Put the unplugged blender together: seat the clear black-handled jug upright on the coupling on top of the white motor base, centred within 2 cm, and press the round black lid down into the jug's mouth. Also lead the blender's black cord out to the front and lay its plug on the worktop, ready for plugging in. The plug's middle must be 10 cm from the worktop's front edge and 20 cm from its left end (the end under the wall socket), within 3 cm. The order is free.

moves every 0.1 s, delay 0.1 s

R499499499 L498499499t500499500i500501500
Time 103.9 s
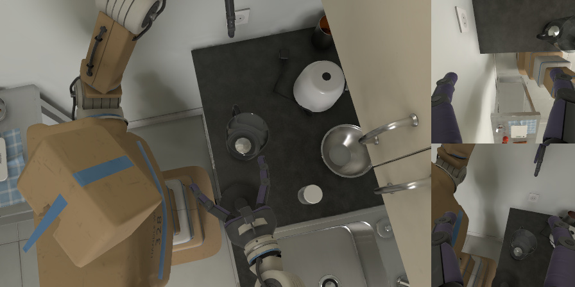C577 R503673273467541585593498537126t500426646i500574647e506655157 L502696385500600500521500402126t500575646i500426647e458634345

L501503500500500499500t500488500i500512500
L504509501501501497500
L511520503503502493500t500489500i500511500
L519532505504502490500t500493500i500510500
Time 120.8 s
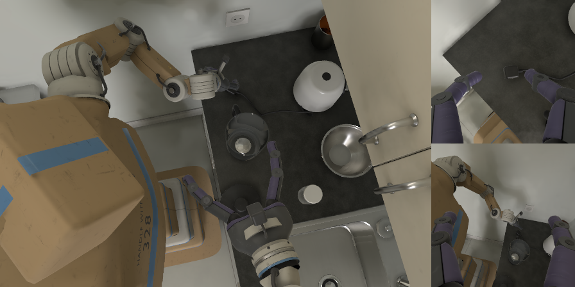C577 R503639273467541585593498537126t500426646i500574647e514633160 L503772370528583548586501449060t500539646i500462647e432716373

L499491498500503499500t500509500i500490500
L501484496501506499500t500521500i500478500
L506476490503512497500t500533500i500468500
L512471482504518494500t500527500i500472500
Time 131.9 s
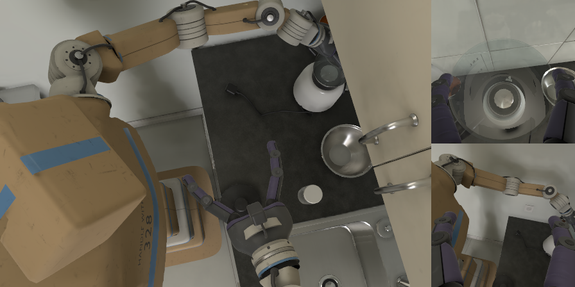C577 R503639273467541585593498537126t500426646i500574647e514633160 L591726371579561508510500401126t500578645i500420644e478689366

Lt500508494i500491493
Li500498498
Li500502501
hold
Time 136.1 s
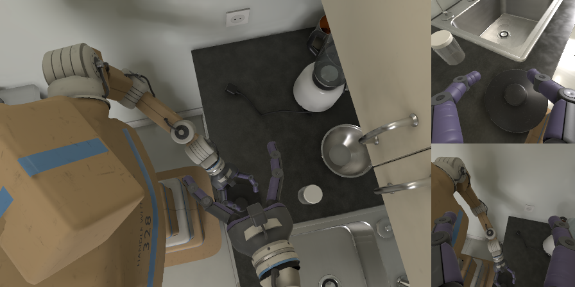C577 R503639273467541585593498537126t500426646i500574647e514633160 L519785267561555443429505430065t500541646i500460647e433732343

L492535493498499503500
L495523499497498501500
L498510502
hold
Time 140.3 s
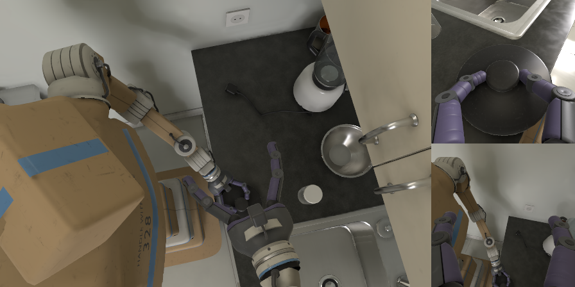C577 R503639273467540585593498537126t500426646i500574647e514633160 L517805266560555442430501428043t500529645i500469646e436734332

Lt500461481
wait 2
L500491500
L502481501500499500500
L506467504500498500500
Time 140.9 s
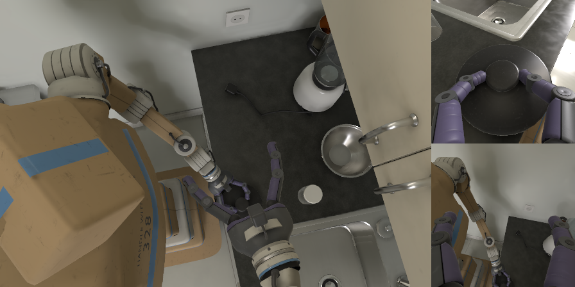C577 R503639273467540585593498537126t500426646i500574647e514633160 L517803266560555442430501428043t500529645i500469646e436734332

L511455506500498500500
L516446510500498500500
L521441514e509494522
L524440518499499499500e518492522
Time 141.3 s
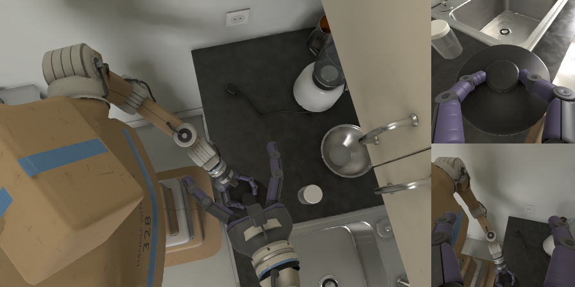C577 R503639273467540585593498537126t500426646i500574647e514633160 L523784269562555444433501426043t500529645i500469646e433733339

L527440521e523490521
L528443523500499500500e528488519
L529445526500498500500e532485518
L529446529500497500500e534481518
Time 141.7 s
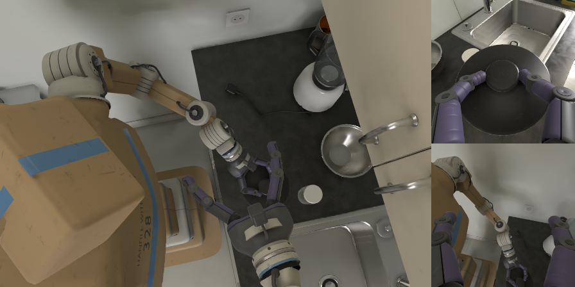C577 R503639273467540585593498537126t500426646i500574647e514633160 L535760278563555445434501425043t500529645i500469646e441729348

L529449531500497500500e535478518
L531449535499497500500
L530453537499496500500
L530455540500494500500
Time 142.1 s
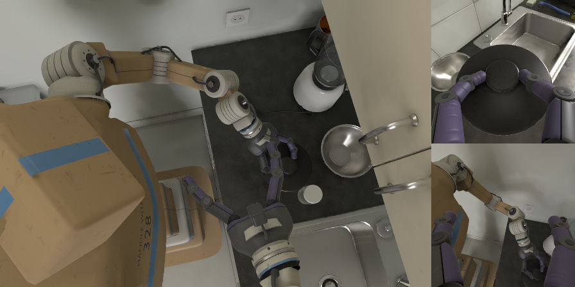C577 R503639273467541585593498537126t500426646i500574647e514633160 L548739292566554448438500422043t500529645i500469646e455721355

L529457544500493500500
L528461546500492500500
L528463549500490500500
L525469550500488500500
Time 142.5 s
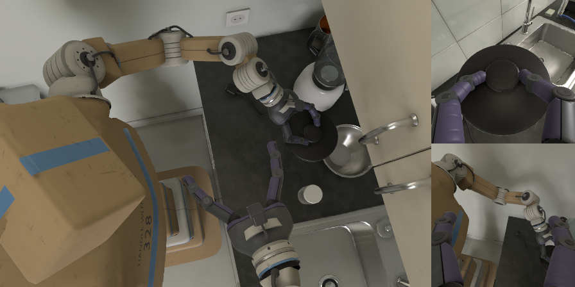C577 R503639273467541585593498537126t500426646i500574647e514633160 L561722311571554456447500415043t500529645i500469646e465709362

L525472553501486500500
L524477557501484500500
L522482558500482500500
L521488561500480500500
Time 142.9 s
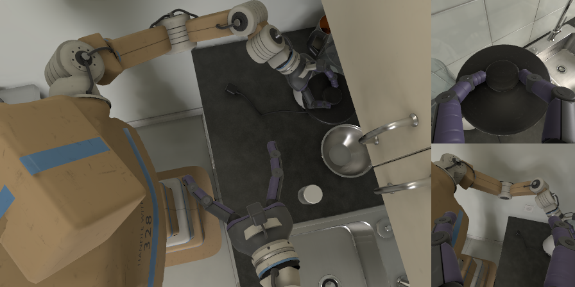C577 R503639273467541585593498537126t500426646i500574647e514633160 L572712335579555471466500406043t500529645i500469646e470700367

L521494560501479500500
L521501557501477500500e504491502
L521506551501478499500e506493499
L520509540501482499500
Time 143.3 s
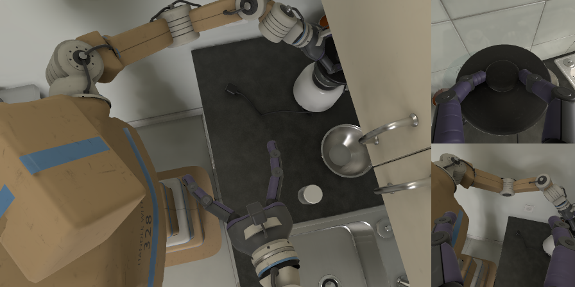C577 R503639273467541585593498537126t500426646i500574647e514633160 L582711360583555496495500400043t500529645i500469646e472695370

L519509528501486500500
L514505514501492500500
L508502505501496499500
L503500500
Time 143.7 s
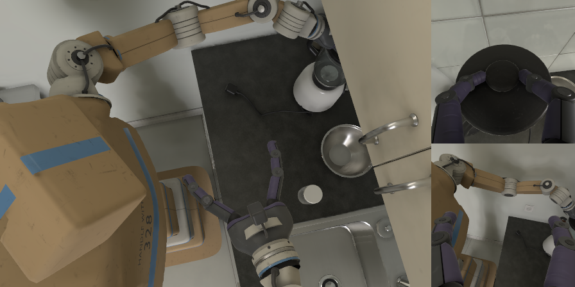C577 R503639273467541585593498537126t500426646i500574647e514633160 L590714372583555510512500401043t500529645i500469646e476692367

hold
L498499499
L498499499
hold
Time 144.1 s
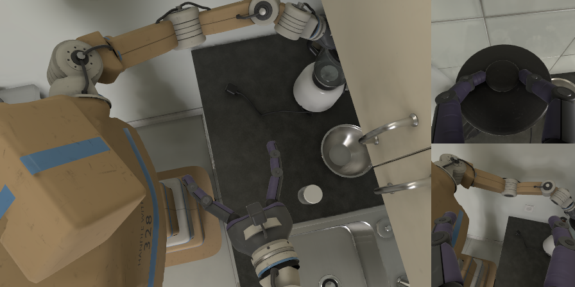C577 R503639273467541585593498537126t500426646i500574647e514633160 L590715372583554511513501401043t500529645i500469646e476692367

hold
L498498497
hold
hold
L498497498
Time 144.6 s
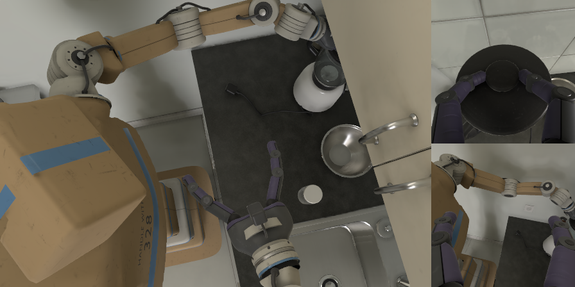C577 R503639273467541585593498537126t500426646i500574647e514633160 L590715371583554511513501401043t500529645i500469646e476692366

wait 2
L498499499
L498501499
L498503499500499500500
L498504499
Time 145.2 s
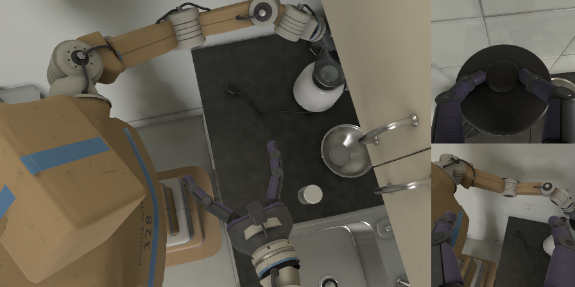C577 R503639273467541585593498537126t500426646i500574647e514633160 L590715371583554511513501401043t500529645i500469646e476692366

L498504499
L498504499
L498504499
L498504499
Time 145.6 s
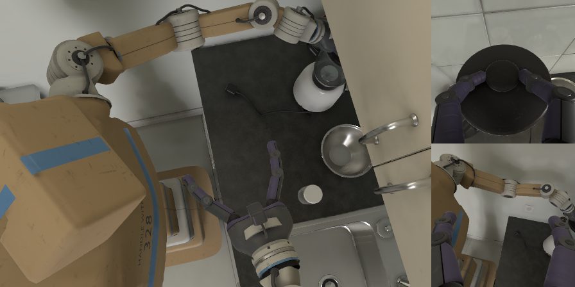C577 R503639273467541585593498537126t500426646i500574647e514633160 L590718371583554512514501401043t500529645i500469646e476694366

L498504499
L498504499
L498504499
L498505499
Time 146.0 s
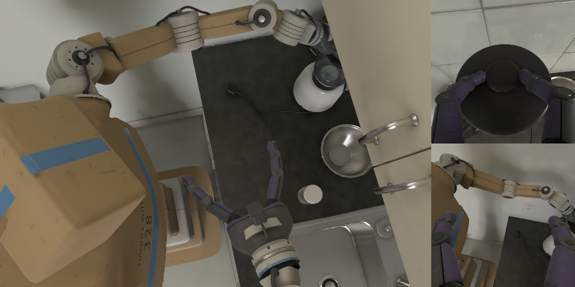C577 R503639273467541585593498537126t500426646i500574647e514633160 L590720371583554512514501401043t500529645i500469646e475695366

L498507499
L498508499
hold
hold
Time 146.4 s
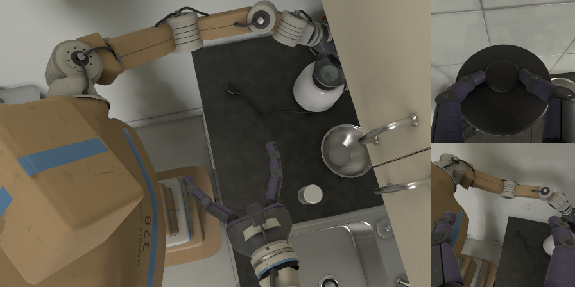C577 R503639273467541585593498537126t500426646i500574647e514633160 L590720371584553512514500401043t500529645i500469646e475695366

hold
Le503509489
Le504516480
Le505518476
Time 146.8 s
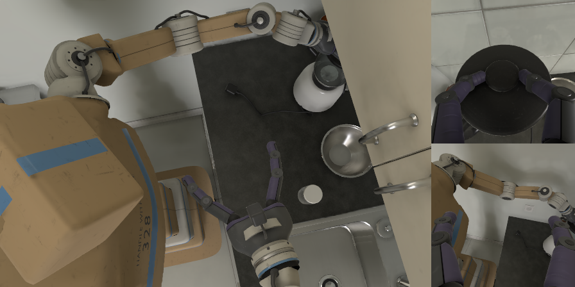C577 R503639273467541585593498537126t500426646i500574647e514633160 L590720371584553512514500401043t500529645i500469646e475696364

Le505516475
Le506514474
Le506511473
Le507509472
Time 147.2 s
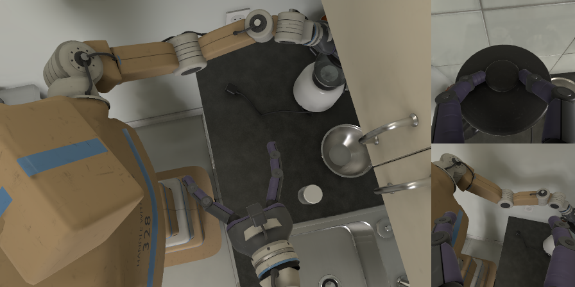C577 R503639273467541585593498537126t500426646i500574647e514633160 L590720371584553512513501401043t500529645i500469646e477703354

Le508506472
L498508500e508503473
Le509500473
Le509498475
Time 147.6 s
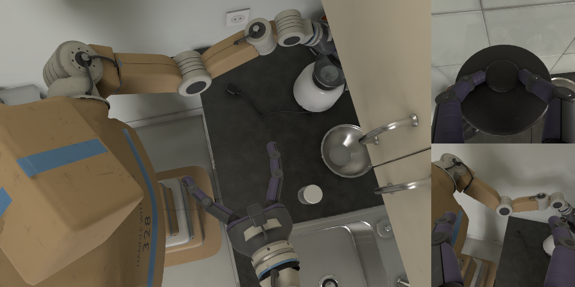C577 R503639272467541585593498537126t500426646i500574647e514633160 L590720371584553512513501401043t500529645i500469646e479706343

Le509495475
Le510492476
Lt500468487i500549475e510490479
L498504499t500487497i500521495
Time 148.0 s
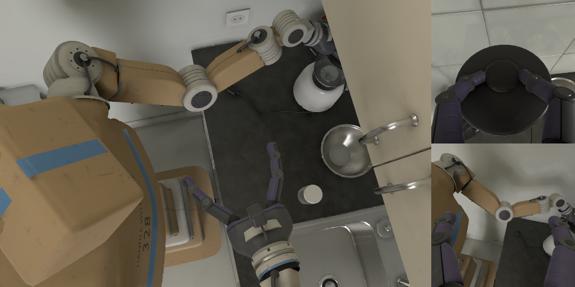C577 R503639272467540585593498537126t500426646i500574647e514633160 L590720371584553512513501401043t500529645i500469646e483704332

L498500499t500501500i500499500
L498499500t500503500i500498500
Lt500505500i500496500
Lt500516500i500486500
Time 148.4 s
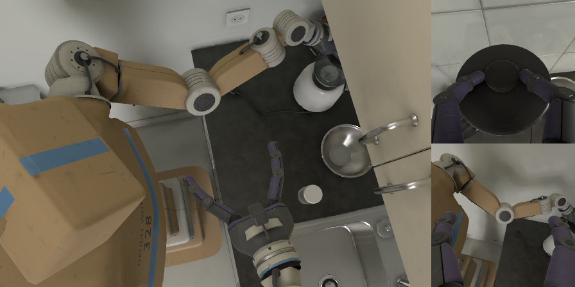C577 R504639273467541585593498537126t500426646i500574647e514633160 L590720371583554512513501401048t500532645i500466647e485703329

L497499499t500526500i500476499
L496496498t500528499i500474498
L494492498t500521498i500480497
L489488498t500505500i500495500
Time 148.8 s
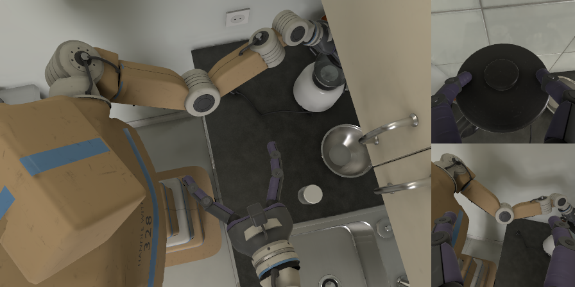C577 R503639273467541585593498537126t500426646i500574647e514633160 L590719371583554512514501401098t500559645i500443646e484703329

L482486497500500501500t500494501i500505501
L471487495t500491502i500508502
L462489492499500502500t500493501
L455493490499500503500
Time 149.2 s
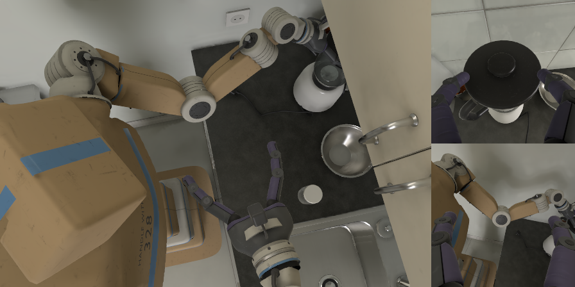C577 R503639273467541585593498537126t500426646i500574647e514633160 L581714369582555512514501401094t500556646i500445646e482707326

L450497490499500504500
L450501490500501504500i500501500
L451503490500501505500
L454504491499500505500
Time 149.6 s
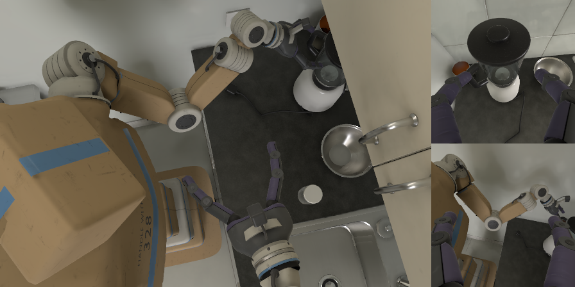C577 R503639273467540585593498537126t500426646i500574647e514633160 L560714365580559511513501401090t500553646i500446647e472716322

L459504492499500505500
L469503494
L479502496499501503500
L489501498e497503505
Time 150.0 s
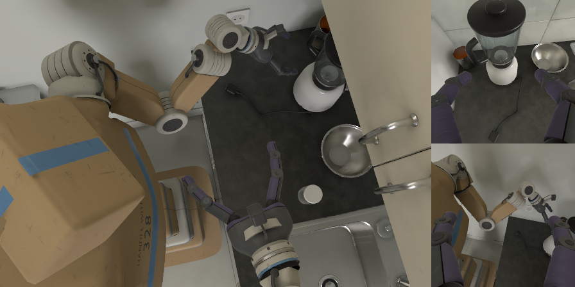C577 R503639273467541585593498537126t500426646i500574647e514633160 L545716362577563511513501401090t500553646i500447647e463724322

Le499501506
hold
hold
hold
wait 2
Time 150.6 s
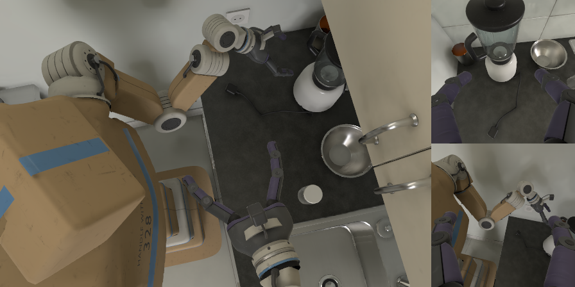C577 R503639273467541585593498537126t500426646i500574647e514633160 L544716361576564510513500401090t500553646i500447647e462724323

L499498501
hold
hold
hold
hold
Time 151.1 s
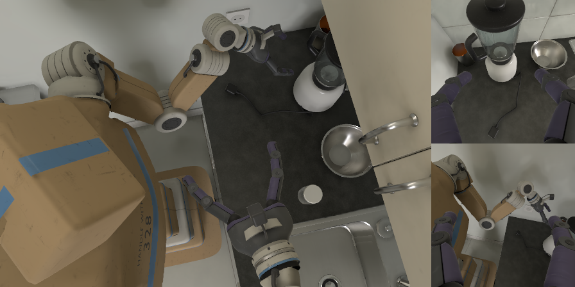C577 R503639273467541585593498537126t500426646i500574647e514633160 L544716362576564510513500401090t500553646i500447647e462724323

hold
hold
hold
hold
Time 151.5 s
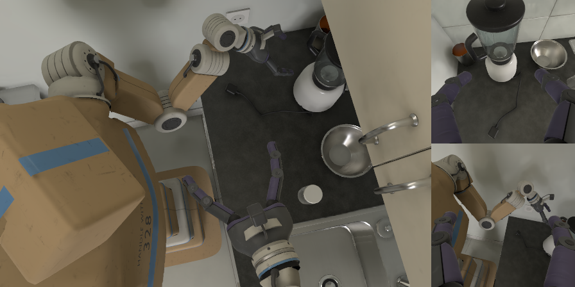C577 R503639273467541585593498537126t500426646i500574647e514633160 L544716362576564510513500401090t500553646i500447647e462724323

hold
hold
hold
hold
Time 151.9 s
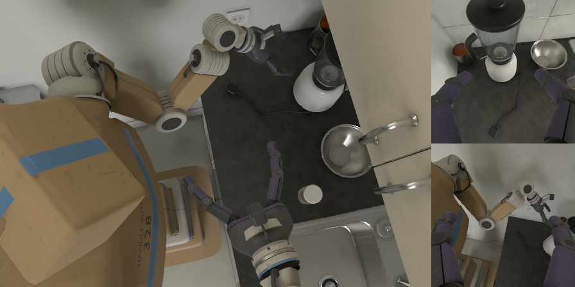C577 R503639273467541585593498537126t500426646i500574647e514633160 L544716362576564510513500401090t500553646i500447647e462724323

done
